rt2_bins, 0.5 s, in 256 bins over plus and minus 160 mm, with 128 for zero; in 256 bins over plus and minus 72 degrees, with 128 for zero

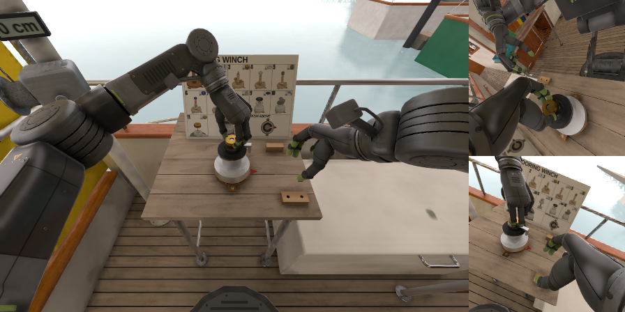R 408 -144 172, 0 34 -94, 100 1 0, 56, tips 15 11 124, 24 83 126, 6 82 125, -10 40 66, -22 40 59. L 516 6 148, 0 0 -100, 64 77 0, 27, tips 15 -24 124, 24 -66 125, 6 -67 125, -10 -42 56, -22 -42 51. Base. Head 0 38. Camera 156 -2 471, 68 0 -74, 0 -100 0

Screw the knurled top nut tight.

0 128 128 128 128 128 128 104 128 128 128 128 128 128 128 128 128 128 128 128 128 128 128 129 128 127 128 128 186 169 127 151 135 131 114 131 128 114 133 128 129 129 128 128 128 128 128 128 128 128
